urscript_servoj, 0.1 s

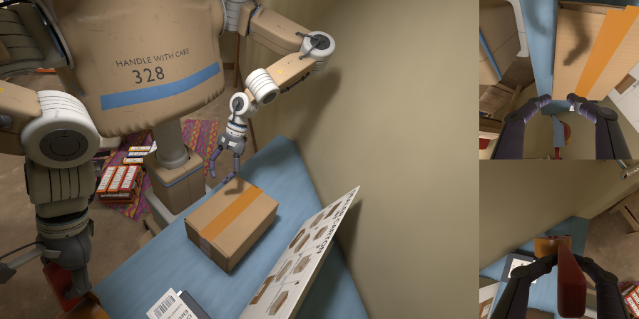R joints 118 35 -137 126 -75 -7 -22, 330 -400 292, 10 -39 -91, -97 -26 1, 15, tips 0 -7 145, 0 25 146. L joints 80 20 -110 122 -43 -30 9, 265 16 214, 10 -49 -87, 98 19 0, 24, tips 0 20 146, 0 -20 147. Torso joints 721. Base. Camera 601 -288 741, -46 54 -70, 71 70 7
servoj([2.0595, 0.6089, -2.3994, 2.2008, -1.3095, -0.1205, -0.3794]) # right
rq_move(224) # right
set_thumb([0.000, -0.007, 0.145]) # right
set_index([0.000, 0.025, 0.146]) # right
servoj([1.3901, 0.3405, -1.9239, 2.1365, -0.7531, -0.5165, 0.1594]) # left
rq_move(206) # left
set_thumb([0.000, 0.020, 0.146]) # left
set_index([0.000, -0.020, 0.147]) # left
set_torso([0.721])
set_base([0.000, 0.000, 0.0000])

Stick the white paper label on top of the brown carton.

servoj([1.9259, 0.5998, -2.4388, 2.2164, -1.2873, -0.2661, -0.2809]) # right
rq_move(255) # right
set_thumb([0.000, 0.019, 0.129]) # right
set_index([0.000, -0.011, 0.130]) # right
servoj([1.3894, 0.3410, -1.9243, 2.1370, -0.7524, -0.5171, 0.1582]) # left
rq_move(207) # left
set_thumb([0.000, 0.021, 0.147]) # left
